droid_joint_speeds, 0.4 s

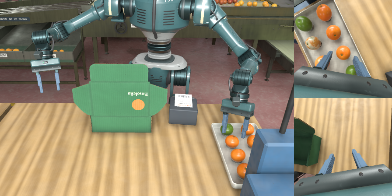R joints 30 59 -23 98 -110 78 -12, 511 -359 162, 38 24 -90, 53 -85 0, 55. L joints 21 46 -17 93 -135 81 -12, 507 386 65, 33 -1 -94, -42 -90 -14, 65. Torso joints 484. Base. Camera 1408 244 692, -85 -19 -49, -22 98 1

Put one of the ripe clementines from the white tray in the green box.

[0.00, 0.00, 0.00, 0.00, 0.00, 0.00, 0.00, 0.50, 0.03, -0.11, -0.10, -0.23, -0.09, -0.19, -0.07, 0.41, 0.000, 0.000, 0.000, 0.000]
